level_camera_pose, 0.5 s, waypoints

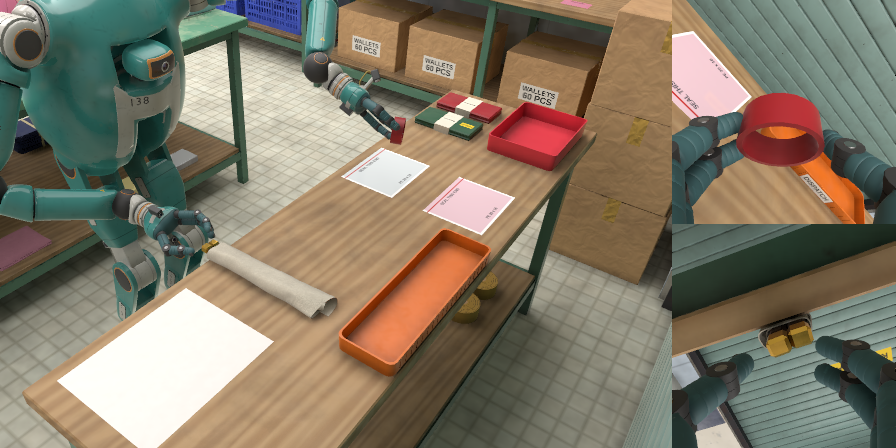R -284 848 1056, 83 0 -56, 54 -26 80, 46, tips 0 -32 146, 12 32 147, -12 31 146. L 153 657 1245, 77 40 -50, -14 -67 -73, 53, tips 0 34 145, 12 -36 146, -12 -35 146. Base. Camera 867, 2 60 80, 100 -3 0
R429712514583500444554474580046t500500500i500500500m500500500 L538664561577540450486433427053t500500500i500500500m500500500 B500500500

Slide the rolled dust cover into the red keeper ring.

R429695514589491455540467585015t500516498i500484498m500486499 L512679551573546449478446419038t500467489i500526493m500532489
